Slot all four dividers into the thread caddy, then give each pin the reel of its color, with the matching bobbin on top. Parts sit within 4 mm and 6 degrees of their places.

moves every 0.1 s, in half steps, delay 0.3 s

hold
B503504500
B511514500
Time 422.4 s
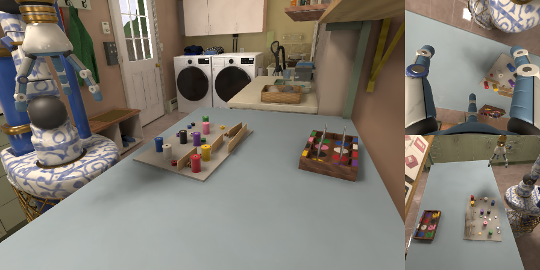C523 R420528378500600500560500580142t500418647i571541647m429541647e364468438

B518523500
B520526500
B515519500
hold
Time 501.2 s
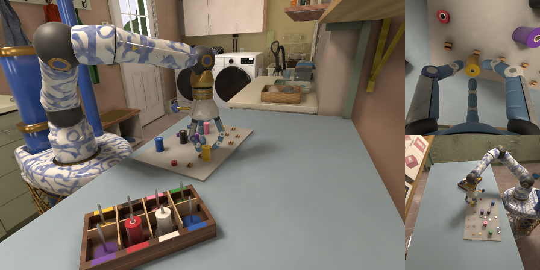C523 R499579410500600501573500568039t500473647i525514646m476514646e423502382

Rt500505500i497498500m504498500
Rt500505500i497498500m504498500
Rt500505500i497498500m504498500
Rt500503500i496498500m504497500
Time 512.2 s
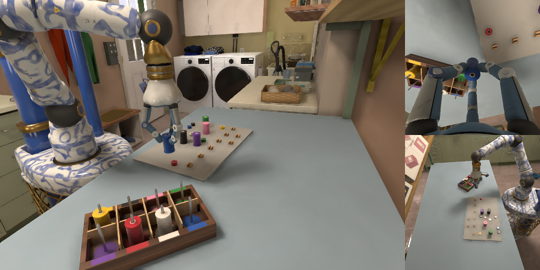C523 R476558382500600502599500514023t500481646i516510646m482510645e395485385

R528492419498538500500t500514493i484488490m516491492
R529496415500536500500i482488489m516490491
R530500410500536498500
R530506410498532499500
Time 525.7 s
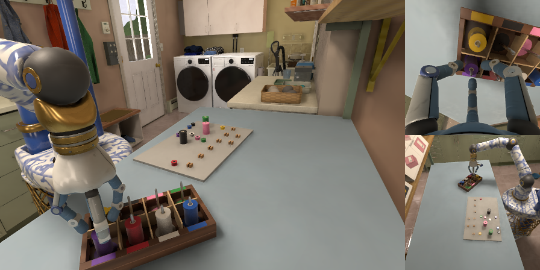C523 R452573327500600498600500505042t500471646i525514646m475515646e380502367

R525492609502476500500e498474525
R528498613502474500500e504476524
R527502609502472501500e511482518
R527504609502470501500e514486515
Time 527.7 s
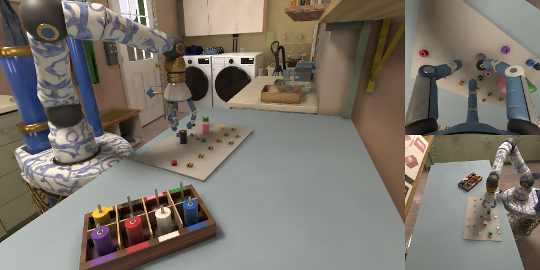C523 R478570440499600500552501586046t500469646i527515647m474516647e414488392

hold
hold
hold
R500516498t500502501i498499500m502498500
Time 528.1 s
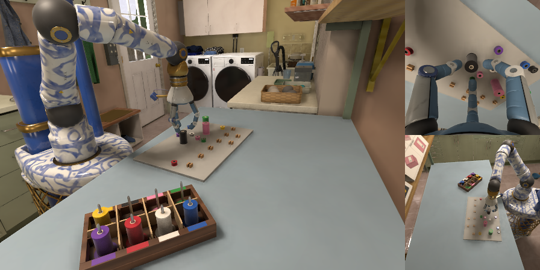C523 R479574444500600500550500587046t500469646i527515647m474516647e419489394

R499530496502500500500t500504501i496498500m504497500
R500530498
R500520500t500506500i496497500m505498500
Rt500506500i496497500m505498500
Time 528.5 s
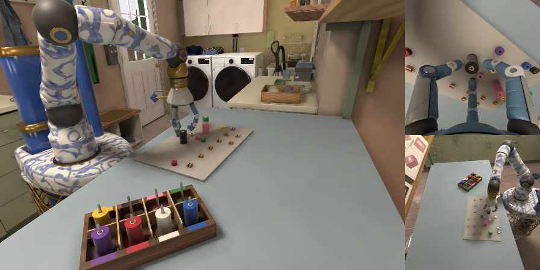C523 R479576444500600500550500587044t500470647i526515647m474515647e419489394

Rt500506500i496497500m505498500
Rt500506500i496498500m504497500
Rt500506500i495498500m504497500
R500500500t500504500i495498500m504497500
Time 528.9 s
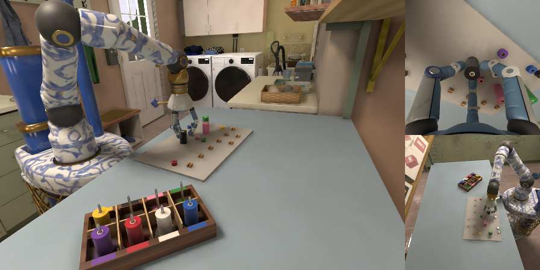C523 R479580444500600501550499587032t500477647i521512647m480512647e420491393

Rt500504498i495497498m505497498
Rt500509495i489492494m512493493
Rt500515492i482489489m519489488
Rt500516492i482489489m519489489
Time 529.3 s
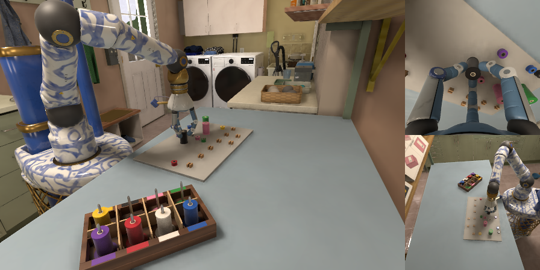C523 R479580444500600501550499587025t500481648i518511647m482511648e420490393

hold
R500486498m517489490
R500464498
R496444483500506500500
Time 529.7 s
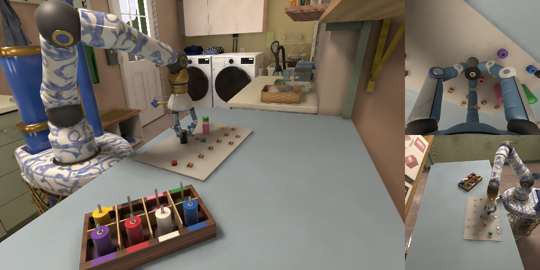C523 R479580444500600501550499587023t500481647i517510646m484510646e420491393

R491430457500516502500e452480489
R484434436500526502500e443482485
R483452424500534500500e439482486
R483470422500538500500e444486489
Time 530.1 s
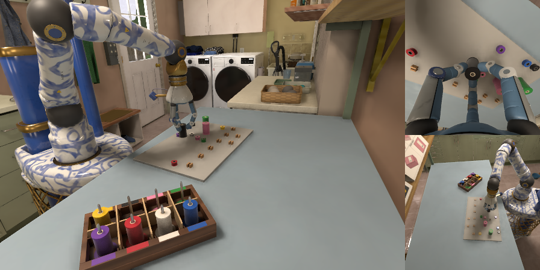C523 R479571441500600501553499585023t500481647i517510646m484510646e416488393

R483480422499540502500
R484488428499538502500
R486492433500538500500
R486494435500540500500
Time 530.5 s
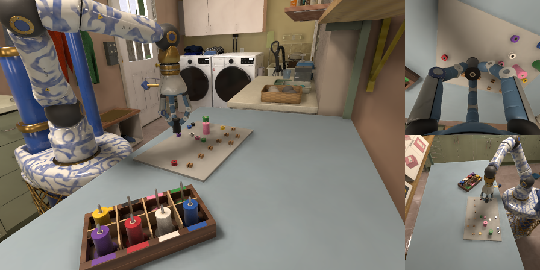C523 R475561425501600502572498569023t500481647i517510646m484510646e404484390

R486494435498540500500
R487494437498538500500
R485494440500538500500e477498497
R487494439500538500500
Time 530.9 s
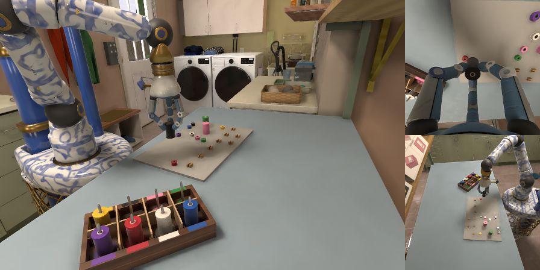C523 R472559410501600502589499545023t500481647i517510646m484510646e395482390

R488494441500538500500
R488494443500538502500
R488494441499538502500
R487494439498538500500
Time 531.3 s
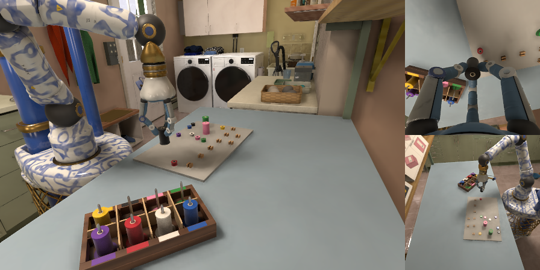C523 R470558397501600502598499518023t500481647i517510646m484510646e389481390

R486494442500538500500
R488494441500538500500i483489490m516488490e493504496
R489496437500538500500e494506493
R486494435500538500500e494504493
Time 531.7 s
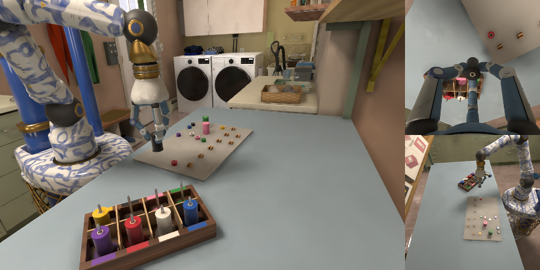C523 R467557384501600502599500489023t500481647i517510646m484510646e387480391

R484494436498538500500e496504493
R486496433498538500500
R486496427500538500500
R485498421500538500500
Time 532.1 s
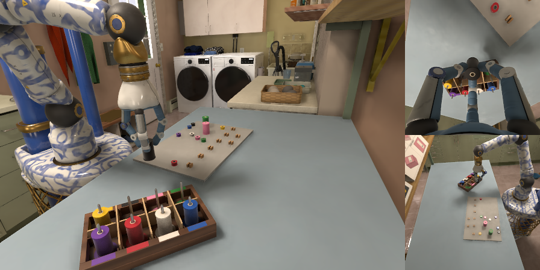C523 R464556370501600502592500461023t500481647i517510646m483510646e385481389

R482504418498538500500
R483512424498532500500
R488522443500522500500
R492522467500512500500
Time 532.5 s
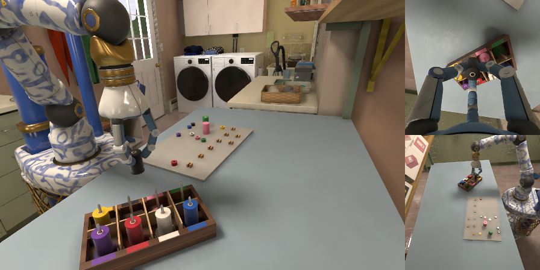C523 R461556354501600502577501436023t500481647i517510646m483510646e386484386

R497510486
R500502498
R500500502498500500500
hold
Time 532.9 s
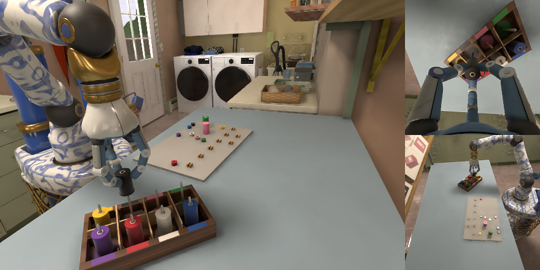C523 R459560343501600503567501426023t500481647i517510646m483510646e387487381

hold
R502502500
R504508501i484488490m516489491e500508492
R502516501
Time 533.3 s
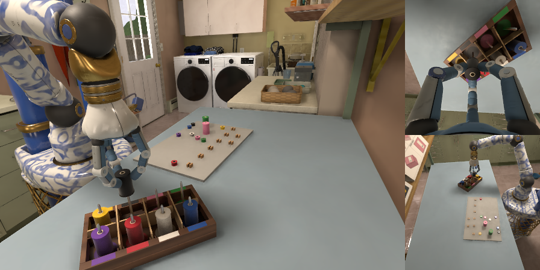C523 R459560343501600502567501426023t500481647i517510646m483510646e387487382

R500522500
R500528500
R500536500
R500542500
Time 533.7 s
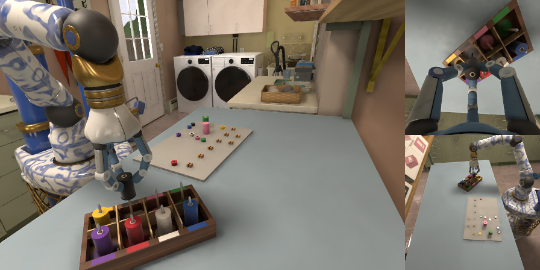C523 R459563343501600502567501426023t500481647i518509646m484510646e387488380

R500542500
R500540500
R498536500
R500526500
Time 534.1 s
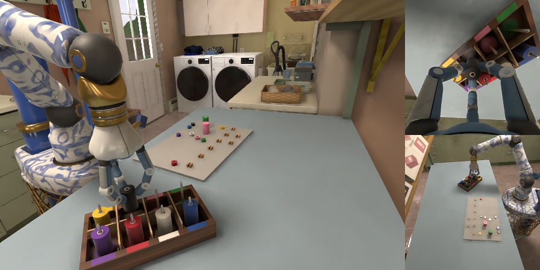C523 R459571343501600502567501426023t500481647i518509646m484510646e387490379

R500514500e498508490
R500506500
hold
hold
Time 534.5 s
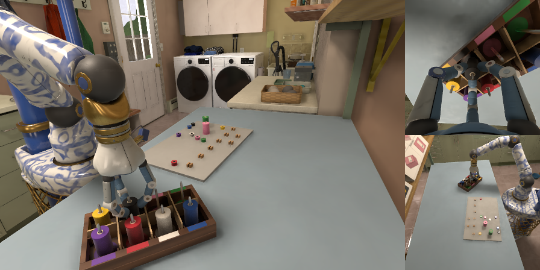C523 R459578343501600502567501426023t500481647i518509646m484510646e388492377

R500502500t500512494i487491493m512491493
Rt500504498i496497498m504497498
Rt500499500i501500500m499500500
Rt500499500i501501500m499501500
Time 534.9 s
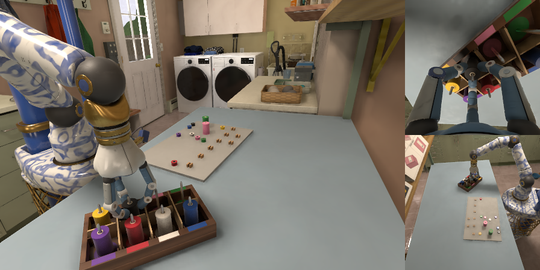C523 R459578343501600502567501426023t500481647i517509646m484510646e387492376

Rt500499500i502501500m499501500
R500496500t500498500i502501500m499501500
R500478500t500494500i506504501m495503500
R501458506t500490499i511507500m492505500
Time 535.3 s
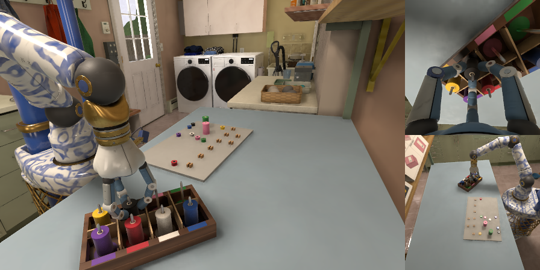C523 R459578343501600502567501426026t500479647i518510646m482511646e387493376

R508440523500494500500i508505500
R517436543500486500500t500495500i504503500
R525452568500476500500m498501500
R531470585500466500500e506480525
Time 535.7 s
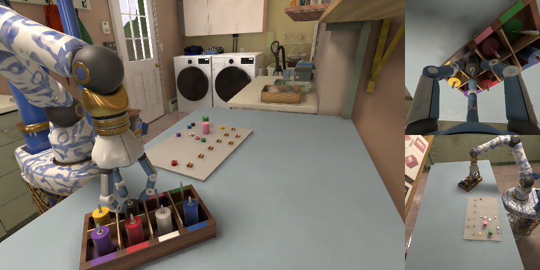C523 R459572344501600502567501426041t500472647i525514646m476514646e387491378

R532486589500462500500e508488517
R528496582500464502500e511492512
R527500576500464500500e513494509
R526502574502464500500
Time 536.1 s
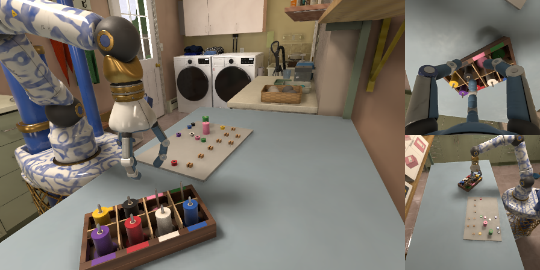C523 R465563360501600501581500441047t500468647i527516646m473516646e388485384

R523504570502464500500
R525504570500462500500
R524504566500464500500
R522504567502464500500e522506497
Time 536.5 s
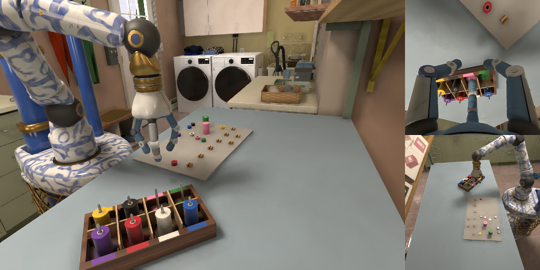C523 R471563376500600501594500466047t500468647i527516646m473516646e391484387

R522504565502462500500e521508495
R523504562500462500500e526508496
R524504564500464500500e529508499
R523504562500464500500e529508499
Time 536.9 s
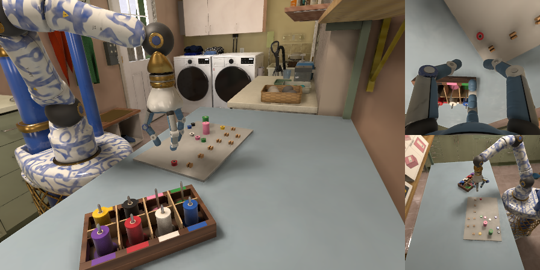C523 R476564391500600501600500493047t500468647i527516646m473516646e395484388

R521502561500464500500e531510501
R522502563502464500500
R524502564502462500500
R524502564500462500500
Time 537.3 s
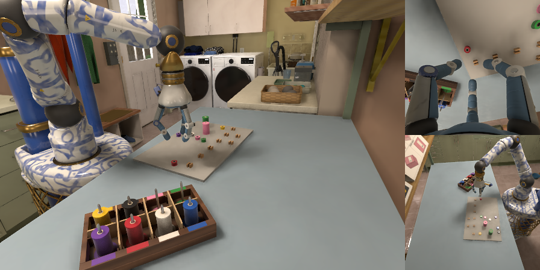C523 R481565405500600500598500520047t500468647i527516646m473516646e401485388

R522504565500464500500
R524504566500464498500
R524504566501464498500e545518507
R525504568502464500500e549520508
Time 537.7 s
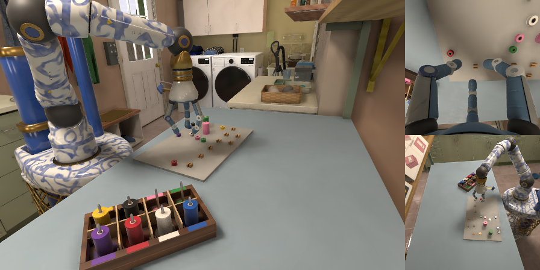C523 R485565419499600500588500547047t500468647i527516646m473516646e410487389

R525504570500464500500e551520516
R526504574500462500500
R527504578500462498500
R530508581501464498500
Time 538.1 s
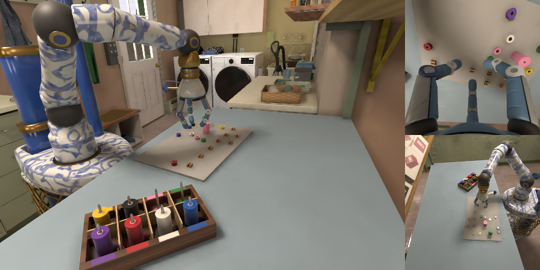C523 R491566434500600501573500569047t500468647i527516646m473516646e420491392

R531514585502466500500
R531522585500468500500e562534542
R524528566500476498500
R514530542501486498500
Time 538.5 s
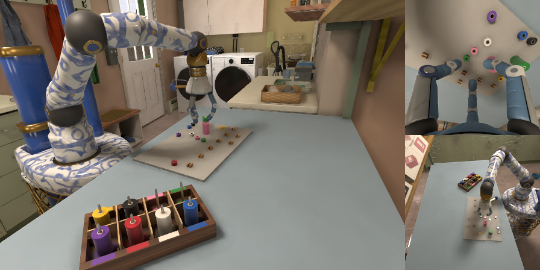C523 R496568449500600500553500585047t500468647i527516646m473516646e432495399

R504518517
R501506506
R500498500500500500500
R500498498
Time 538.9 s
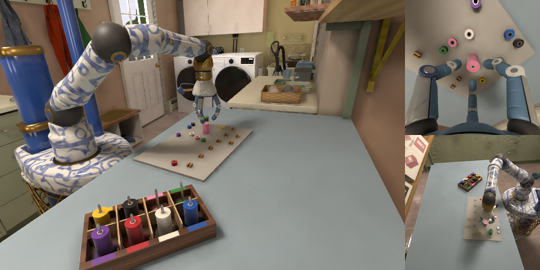C523 R501574464500600500537500593047t500468647i527516646m473516646e442501407

R500502498t500503500i498499500m502499500
R500516498t500506500i496498500m504498500
R499530496
R500528498t500506500i496498500m504498500
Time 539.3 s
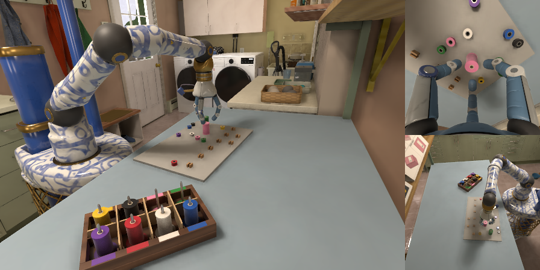C523 R501574464500600500537500593047t500469647i527516646m473516646e443502407

R498518500t500506500i496498500m504497500
R498510500t500506500i496498500m504497500
Rt500506500i496498500m504497500
Rt500506500i496497500m504498500
